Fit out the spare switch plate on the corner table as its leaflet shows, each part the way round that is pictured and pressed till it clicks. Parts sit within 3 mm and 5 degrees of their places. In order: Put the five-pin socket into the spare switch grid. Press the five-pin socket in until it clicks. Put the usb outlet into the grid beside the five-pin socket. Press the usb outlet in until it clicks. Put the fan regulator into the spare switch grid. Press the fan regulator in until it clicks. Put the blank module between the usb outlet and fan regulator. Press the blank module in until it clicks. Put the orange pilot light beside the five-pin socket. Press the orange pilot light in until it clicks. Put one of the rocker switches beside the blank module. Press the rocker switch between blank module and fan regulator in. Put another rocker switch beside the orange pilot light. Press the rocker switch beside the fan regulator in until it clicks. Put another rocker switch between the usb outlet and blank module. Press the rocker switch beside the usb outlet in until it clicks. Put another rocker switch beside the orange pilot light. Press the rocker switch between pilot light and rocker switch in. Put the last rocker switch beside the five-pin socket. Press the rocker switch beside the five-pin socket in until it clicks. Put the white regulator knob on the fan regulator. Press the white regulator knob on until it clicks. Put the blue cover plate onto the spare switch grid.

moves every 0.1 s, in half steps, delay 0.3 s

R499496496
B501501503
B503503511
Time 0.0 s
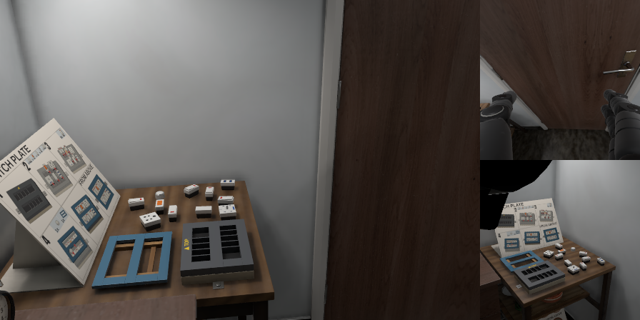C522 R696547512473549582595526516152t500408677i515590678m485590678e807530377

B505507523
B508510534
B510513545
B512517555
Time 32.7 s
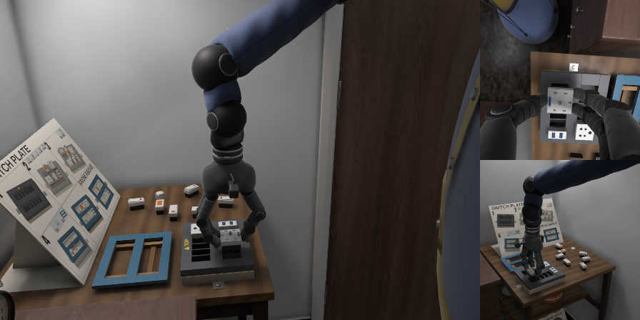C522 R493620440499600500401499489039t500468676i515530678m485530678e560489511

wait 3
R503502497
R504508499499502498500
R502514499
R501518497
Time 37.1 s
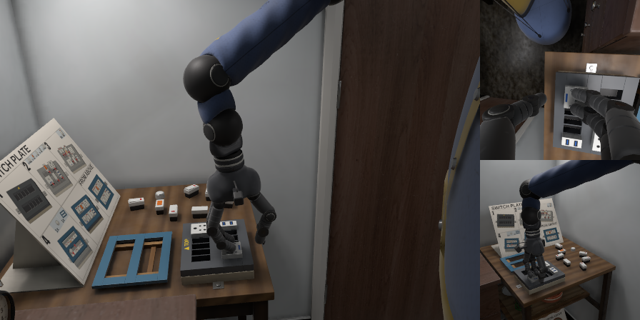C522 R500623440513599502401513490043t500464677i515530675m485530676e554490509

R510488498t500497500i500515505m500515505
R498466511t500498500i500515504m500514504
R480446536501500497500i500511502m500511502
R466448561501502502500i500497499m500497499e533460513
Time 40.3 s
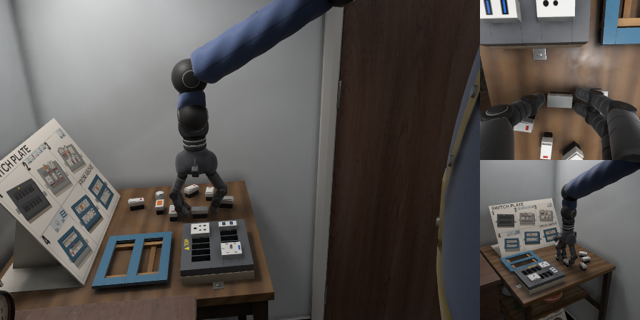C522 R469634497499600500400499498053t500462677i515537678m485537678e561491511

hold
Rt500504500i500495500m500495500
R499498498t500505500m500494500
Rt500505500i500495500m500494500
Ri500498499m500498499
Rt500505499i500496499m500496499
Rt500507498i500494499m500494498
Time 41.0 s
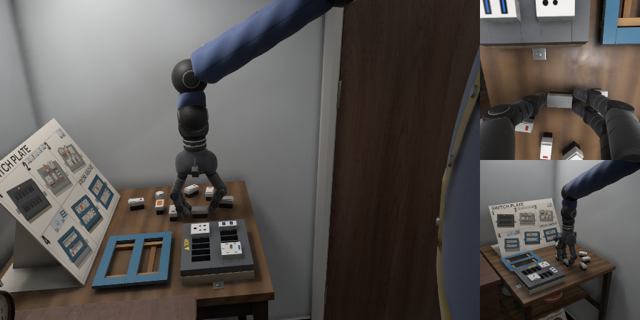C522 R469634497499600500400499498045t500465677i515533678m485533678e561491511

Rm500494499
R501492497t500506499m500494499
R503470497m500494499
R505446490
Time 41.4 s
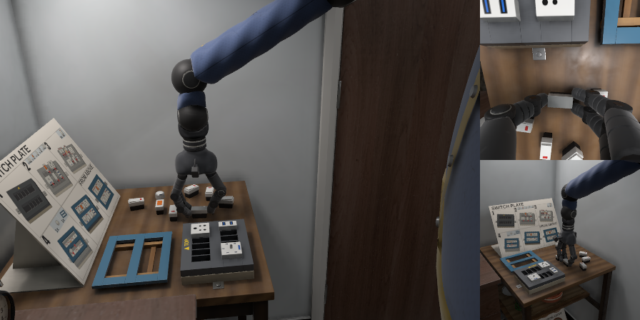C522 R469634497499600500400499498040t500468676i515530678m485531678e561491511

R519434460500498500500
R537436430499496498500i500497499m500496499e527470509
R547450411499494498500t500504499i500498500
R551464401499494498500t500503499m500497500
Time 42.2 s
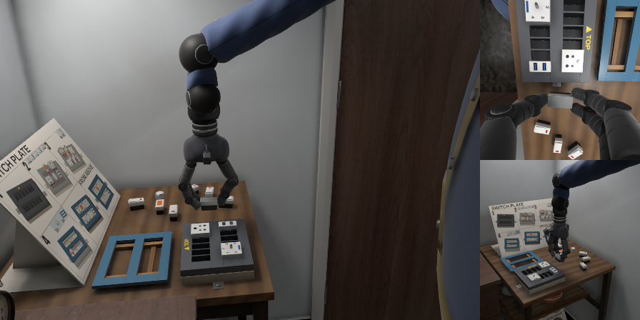C522 R479618477499600501400499493040t500468677i515530678m485531678e569484514

R537512434t500503499
R525510454t500506499i500497500m500495499
R514504475t500507499i500496500
Rm500494499
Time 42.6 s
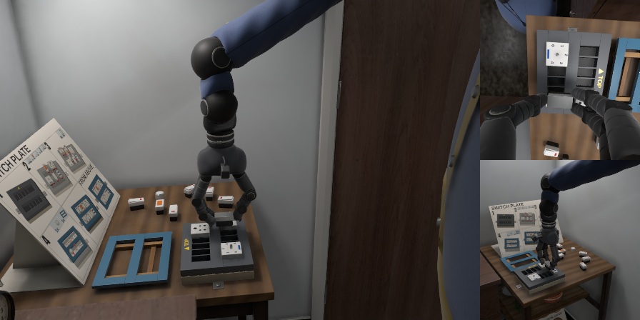C522 R489619458499600500401499490040t500467676i515530677m485531678e569485514

Ri500495499
Rt500505499i500496499m500495499
R501498497500498500500t500503499i500498499m500497499
R499502496498496501500t500502499i500499499
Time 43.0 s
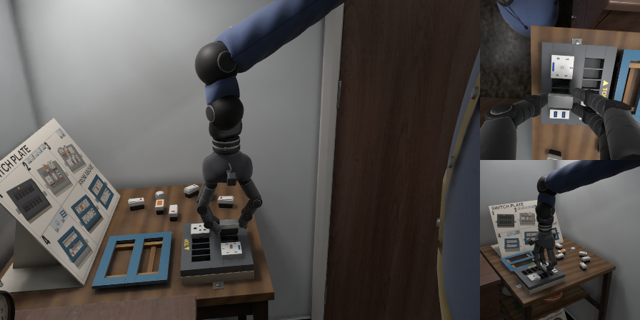C522 R492620454499600500401499490039t500468676i515530678m485531678e568487513

R499506496m500498500
R501512497500498500500m500497500
R501516497t500506499i500496500m500495499
R501514497t500507498i500495499m500494498
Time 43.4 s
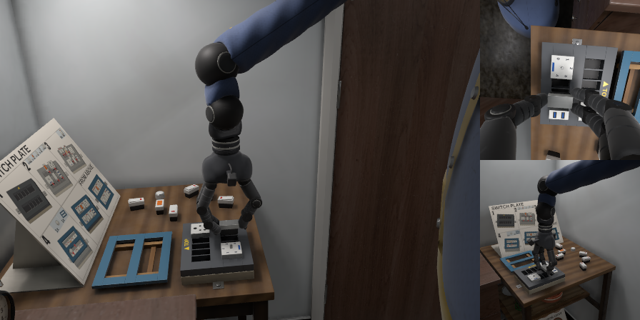C522 R492621454499600499401499488040t500468677i515530678m485531678e569487513

R501512497
R501510497t500506499m500495499
R501508497i500496499
R501504497m500494499
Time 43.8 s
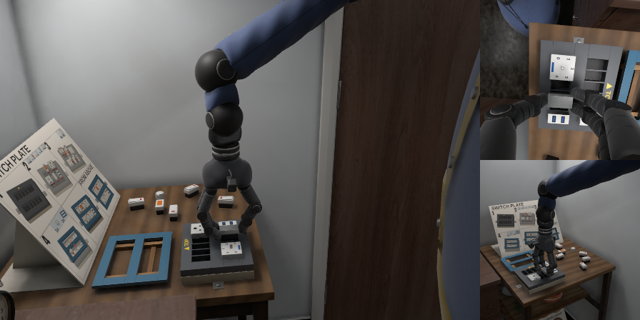C522 R492624454500600499401499488039t500468676i515530678m485530678e568489513

hold
Rm500495499
Rt500505499i500497499m500496499
Rt500503499i500498499m500497499
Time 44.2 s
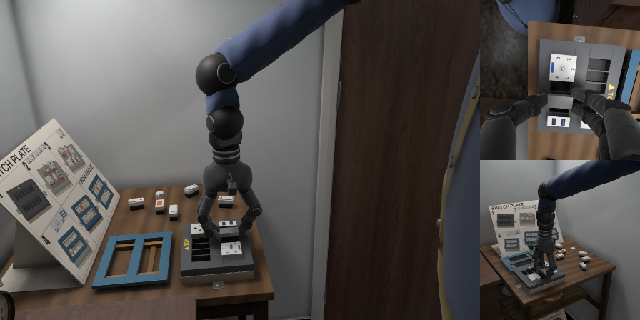C522 R492626454499600499401499487039t500468676i515529678m485530678e568490513

Rt500501500i500499500m500499500
Rt500499500i500501500m500501500
Rt500498500i500502500m500502500
Rt500497500i500503500m500503500
hold
R501494497i500502500m500502500
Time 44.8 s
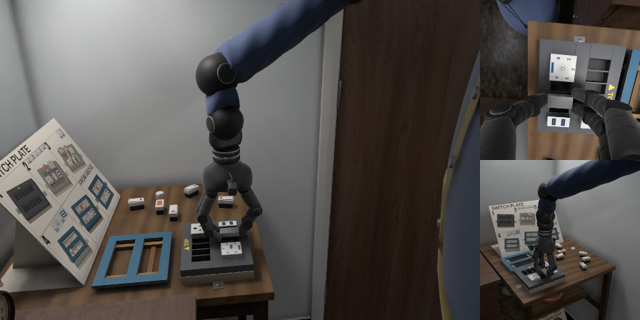C522 R492626454499600499401499487040t500468676i515530677m485531678e568490513

R499488498
R499482498
R499472496i500501500
R496466495499500503500
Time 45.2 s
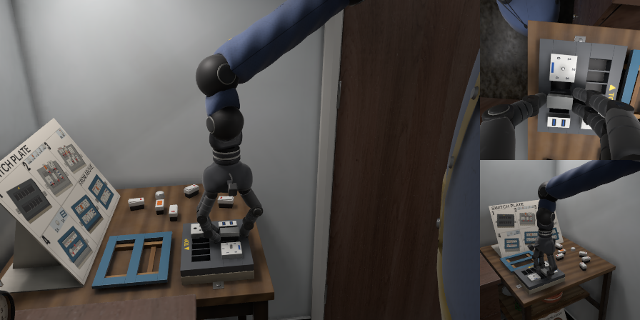C522 R492626454499600499401499488045t500465676i515532677m485533678e568490513

R483470496499500509500e517486504
R470480495499502515500
R464488495499502520500
R467494493499502520500
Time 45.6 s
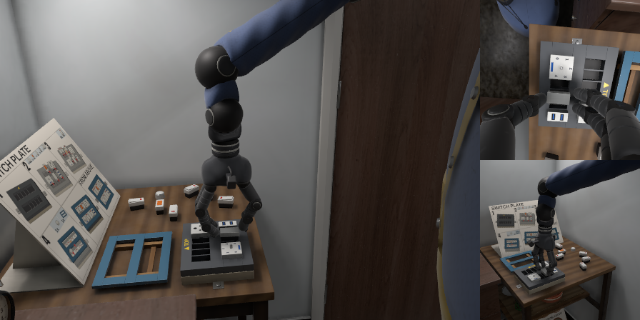C522 R491621454499600499401498488047t500465677i515534677m485534678e569488513

R481502496
R494508496
R499516496
R500522496
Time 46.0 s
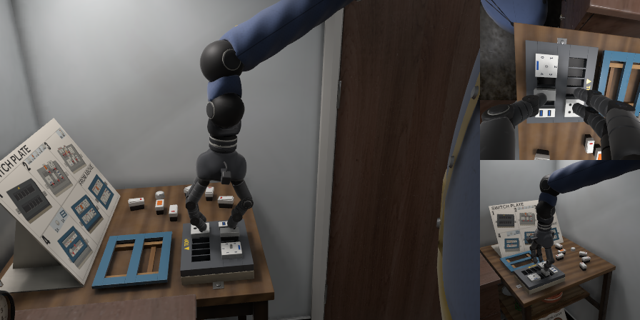C522 R484619453487599498402487489047t500464677i515534677m485534678e573488514

R501522497t500498501i500501501
R501522497
R501524497t500495502
R501522497
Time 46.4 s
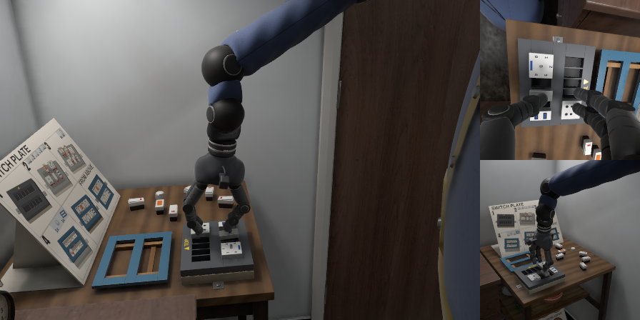C522 R483621453485599498402485489045t500467675i515534677m485534678e572490514

R501522497500500504500t500495502
Rt500494503
Rt500493503
Rt500492504
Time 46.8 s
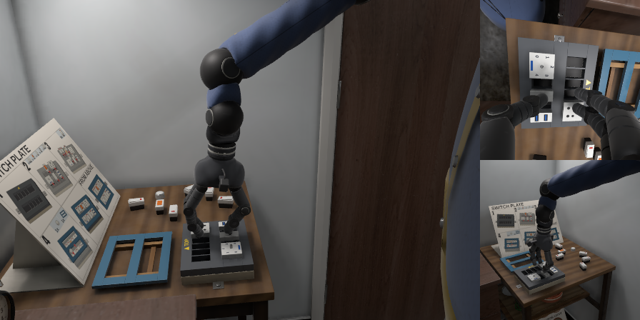C522 R483623453487599498401487489045t500467675i515535678m485534678e571491514

R499516496t500489504i500502500m500503500
R499496496t500488504e524498506
R498472501500496506500t500488503e526484507
R483448522503478503500t500489502e520470507
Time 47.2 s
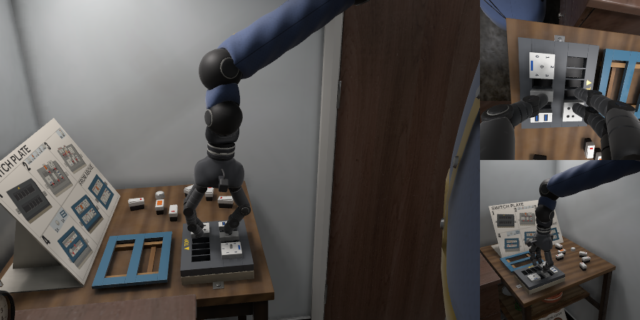C522 R483623453488599498401487489045t500467675i515535678m485534678e571491514

R462436545506458500500t500500499e504460505
R441458564507440497500t500505498e480464499
R430488574509430495500t500506498
R425508583510426494500t500504499
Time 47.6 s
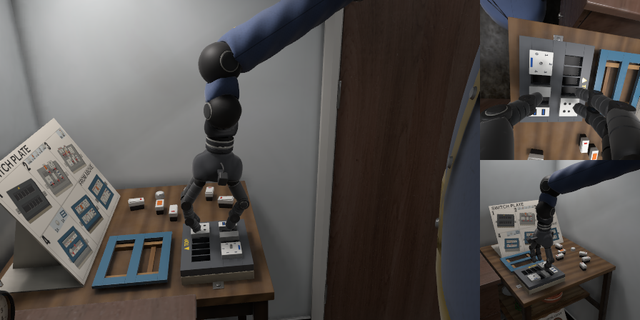C522 R481618455486599498403486482059t500455679i515537678m485537678e572487514

R427514582510426494500
R429516581509426495500e428490481
R428516580509426495500e422486477
R430518579507426495500e419490474
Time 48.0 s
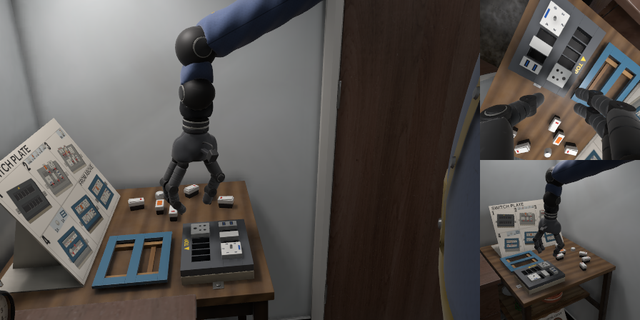C522 R467614471490599498422491439054t500460677i515537678m485537678e564482513

R430518579506426493500
R433514575506432493500
R439514564505440496500
R455512550504454499500
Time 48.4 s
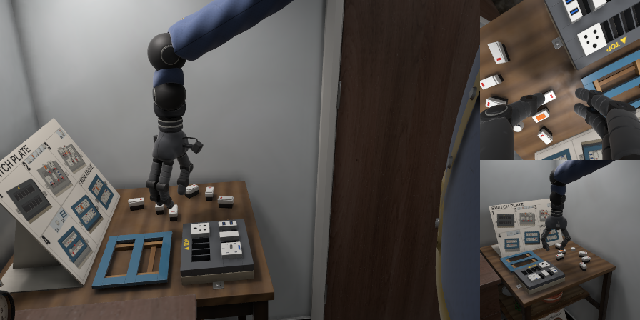C522 R452619488495600498464497407053t500461677i515537678m485537678e549479508

R472506532504468499500
R489502515504484499500
hold
hold
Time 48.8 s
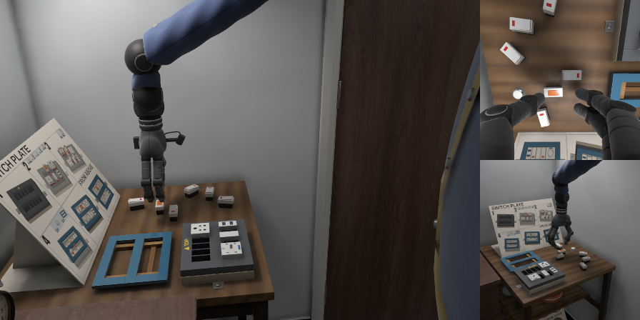C522 R440622503500600498507498400053t500461677i515537678m485537678e534479502

R501496497501500502500
hold
R501500497
R506512498
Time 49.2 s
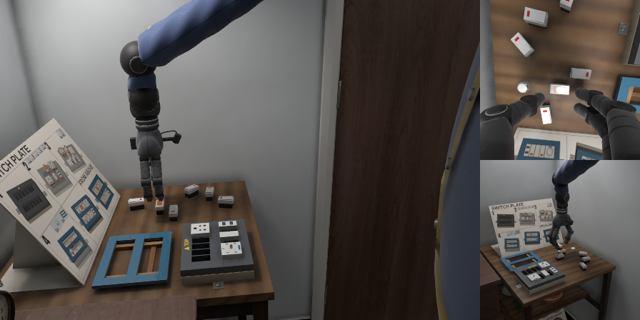C522 R438623505500600500514500401053t500461677i515537678m485537678e531479500

R510524498502502499500
R513532499e492524495
R507534497e486524492
R504530499
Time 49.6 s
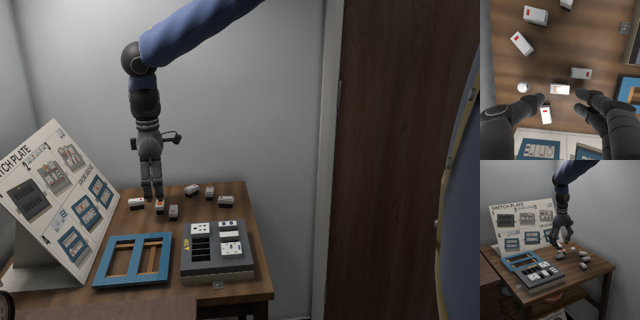C522 R438624505500600500514500401053t500461677i515537678m485537678e531480500

R501526497
R501516497
R501508497
hold
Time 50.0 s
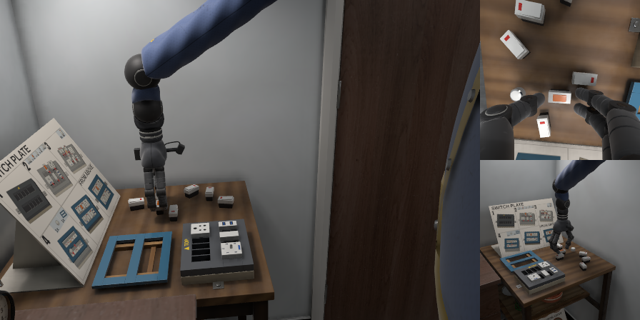C522 R440631505500600500514500401053t500461677i515537678m485537678e530483500

hold
hold
hold
R501496497500502500500t500504500i500495500m500496500
